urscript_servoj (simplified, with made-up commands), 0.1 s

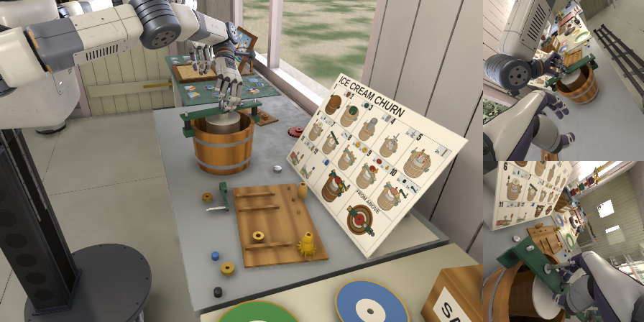R joints 102 -21 -126 44 105 -115 120, 546 17 960, -34 -22 -92, 29 -95 12, 31, tips 15 24 124, 23 71 126, 6 68 125, -10 43 56, -22 42 51. L joints 102 70 -98 112 110 -58 -25, 488 239 1012, 0 0 -100, -45 89 0, 35, tips 15 -22 125, 24 -72 126, 6 -71 125, -10 -40 66, -21 -39 60. Torso joints 668. Base. Camera 431 -895 1341, 15 83 -53, 98 -18 0
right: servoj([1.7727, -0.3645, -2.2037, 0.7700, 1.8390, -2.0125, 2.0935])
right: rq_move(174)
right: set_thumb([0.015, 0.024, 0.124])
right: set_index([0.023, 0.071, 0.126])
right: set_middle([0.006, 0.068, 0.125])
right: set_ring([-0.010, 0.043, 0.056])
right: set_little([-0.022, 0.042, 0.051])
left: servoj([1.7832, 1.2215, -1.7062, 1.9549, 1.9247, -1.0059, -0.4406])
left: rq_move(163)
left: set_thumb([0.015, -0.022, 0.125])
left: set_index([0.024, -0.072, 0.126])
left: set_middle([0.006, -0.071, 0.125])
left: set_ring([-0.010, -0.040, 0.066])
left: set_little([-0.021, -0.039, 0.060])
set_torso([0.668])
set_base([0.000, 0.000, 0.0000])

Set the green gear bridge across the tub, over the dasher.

right: servoj([1.7780, -0.3599, -2.2010, 0.7778, 1.8397, -2.0133, 2.0962])
right: rq_move(171)
right: set_thumb([0.015, 0.022, 0.124])
right: set_index([0.023, 0.072, 0.126])
right: set_middle([0.006, 0.070, 0.125])
right: set_little([-0.021, 0.042, 0.051])
left: servoj([1.7833, 1.2223, -1.7064, 1.9567, 1.9238, -1.0055, -0.4396])
left: set_index([0.024, -0.071, 0.126])
set_base([0.000, 0.000, -0.0001])
